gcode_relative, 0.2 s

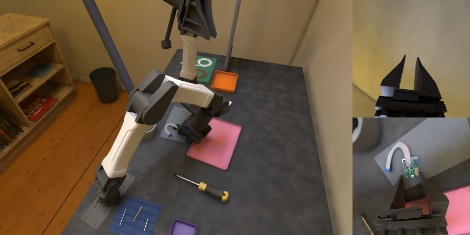R 141 73 17, -33 4 -94, 14 99 -1, 44. L 225 41 458, 95 -23 -20, 20 97 -16, 27. Camera 411 -483 705, -34 62 -71, 88 48 0

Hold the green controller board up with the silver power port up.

T1 G91 G1 X-1.3 Y2.1 Z0.2 A0.5 B-0.2 C0.3 S43.8
